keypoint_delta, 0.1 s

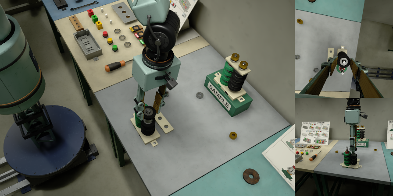R 8 798 536, -9 99 -6, -87 -11 -49, 55. Camera 970, 0 81 59, 100 0 0

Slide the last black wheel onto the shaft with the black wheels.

R491508495506496504521508512
